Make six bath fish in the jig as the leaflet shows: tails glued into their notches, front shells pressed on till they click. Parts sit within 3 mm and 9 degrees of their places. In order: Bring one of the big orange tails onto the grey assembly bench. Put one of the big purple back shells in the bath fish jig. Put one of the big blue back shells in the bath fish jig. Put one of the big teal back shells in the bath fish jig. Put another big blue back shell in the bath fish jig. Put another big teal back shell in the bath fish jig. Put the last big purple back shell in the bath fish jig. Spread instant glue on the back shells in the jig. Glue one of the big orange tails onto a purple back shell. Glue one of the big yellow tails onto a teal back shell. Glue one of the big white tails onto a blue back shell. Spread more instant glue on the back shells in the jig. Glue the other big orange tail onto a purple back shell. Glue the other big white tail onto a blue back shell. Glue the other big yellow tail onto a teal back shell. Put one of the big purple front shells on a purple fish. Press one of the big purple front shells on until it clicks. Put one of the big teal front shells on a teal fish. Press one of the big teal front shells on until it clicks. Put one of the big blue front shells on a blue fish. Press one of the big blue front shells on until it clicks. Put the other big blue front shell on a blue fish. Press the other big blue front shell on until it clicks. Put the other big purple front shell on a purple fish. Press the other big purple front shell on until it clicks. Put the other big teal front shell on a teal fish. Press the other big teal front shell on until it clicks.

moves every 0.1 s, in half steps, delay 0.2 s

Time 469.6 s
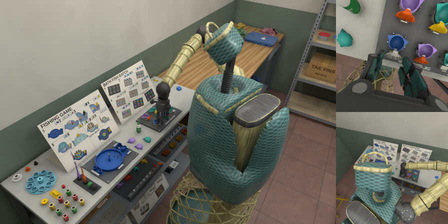C537 R504766578501600500554500584047e568654665

R500516500
R500510500
R500506500
R500504500
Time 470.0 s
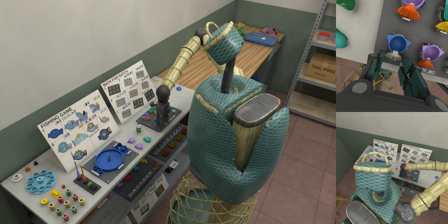C537 R503770578500600500554500584047e566658666

hold
R502502499500500500511
hold
hold
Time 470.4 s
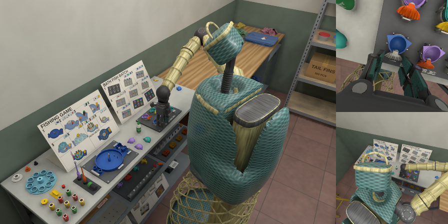C537 R503771578500600500554500584047e565658666

hold
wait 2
R499488498
R499474503
R499464517500508500500e531480507
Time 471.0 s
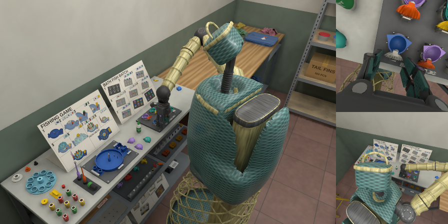C537 R504771578500600500554500584058e565658666

R502458539500520500496e552482513
R502462575500542500500e580482521
R501472604500564500500e596488525
R502484615500574500500e596500525
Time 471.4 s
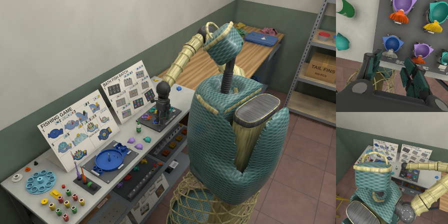C537 R504764583500600500560500580055e572654667

R502494613500576500500e583502518
R502500606499576498500e571504513
R502500602502576499500e562504510
R503500597502574499500e552502507
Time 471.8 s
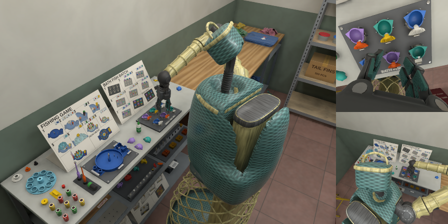C537 R504760607500600499593501538054e593653672

R501500592502574499500e545500505
R501502590502576499500e539502503
R500500588502574499500e534500502
R501500585502574499500e528502502
